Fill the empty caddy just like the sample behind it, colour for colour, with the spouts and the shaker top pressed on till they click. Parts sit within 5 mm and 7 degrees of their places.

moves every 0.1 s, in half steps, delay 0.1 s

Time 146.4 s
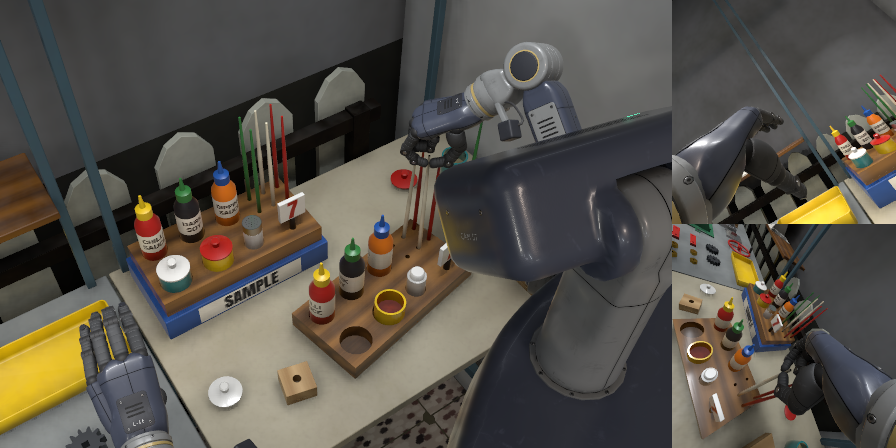C549 R537713466490600501401490511000t518536606i519552608m506543568r490540561l480538555e597712414 L437710376465550579520587454096t515512623i521394624m504394625r487393622l472396602e510732271

R500456496e509474523
R502460496
R502468496
R500482498
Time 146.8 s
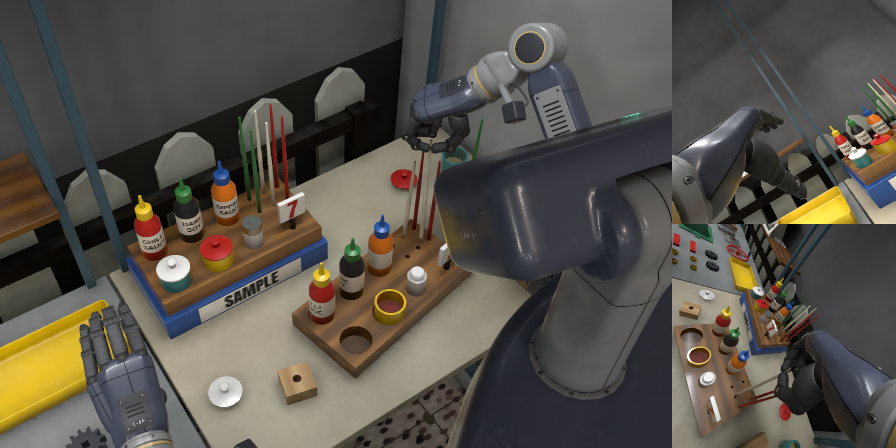C549 R537705466490600501401490511000t518536606i519552608m506543568r490540561l480538555e598708418 L437710376465550579520587454096t515512623i521394624m504394625r487393622l472396602e510732271

hold
hold
hold
hold
R500508500
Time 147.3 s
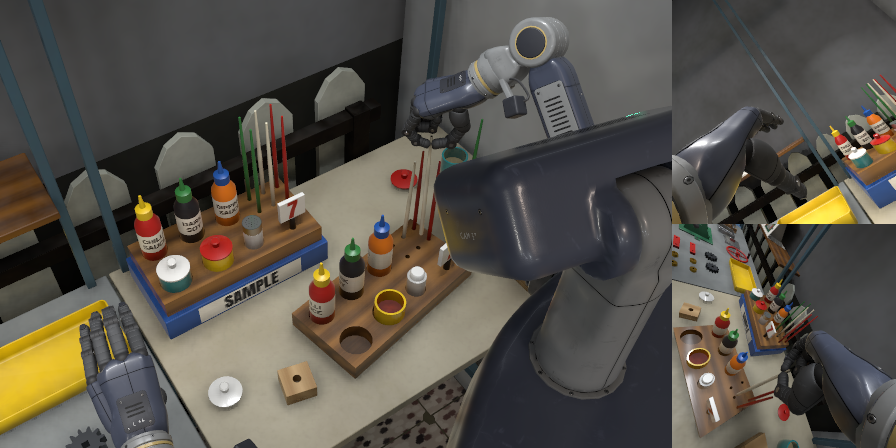C549 R537705466490599501401490511000t518536606i519552608m506543568r490540561l480538555e598707419 L437710376465550579520587454096t515512623i521394624m504394625r487393622l472396602e510732271

R500520502
R500530502
R500534502
R500534500
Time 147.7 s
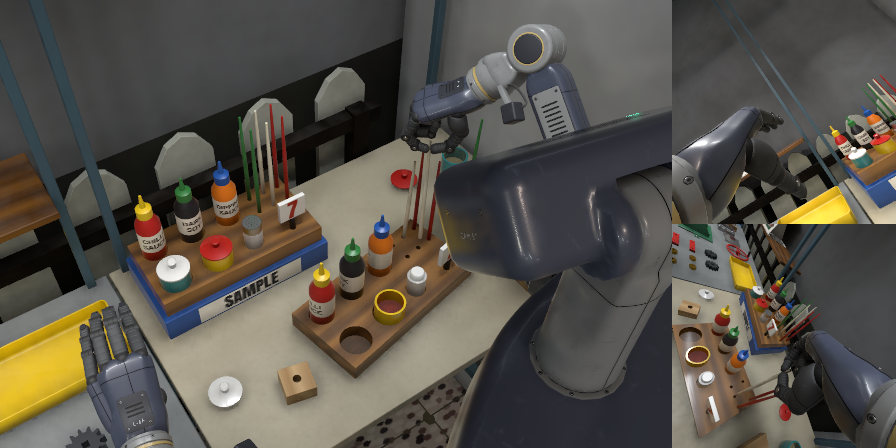C549 R537710467490599501401490510000t518536606i519552608m506543568r490540561l480538555e597710416 L437710376465550579520587454096t515512623i521394624m504394625r487393622l472396602e510732271

R500528498
R502524496
R502518496
R502510498
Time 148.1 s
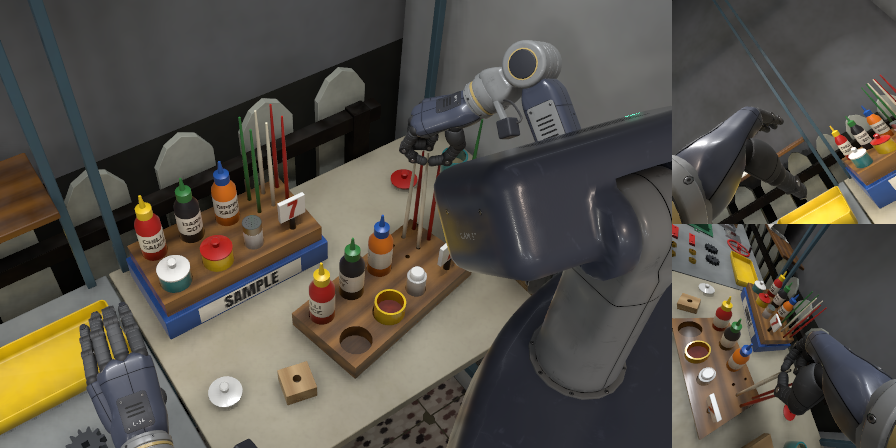C549 R537716467490599501401490511000t518536606i519552608m506543568r490540561l480538555e597713413 L437710376465550579520587454096t515512623i521394624m504394625r487393622l472396602e510732271

hold
hold
hold
R500474496
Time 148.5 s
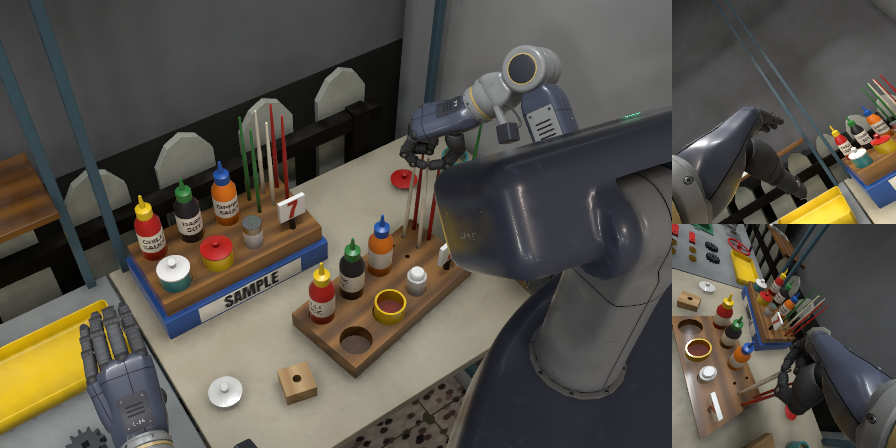C549 R537717467490599501401490511000t518536606i519552608m506543568r490540561l480538555e596713413 L437710376465550579520587454096t515512623i521394624m504394625r487393622l472396602e510732271

R500454496
R500448496e510470527
R500452496
R500470496
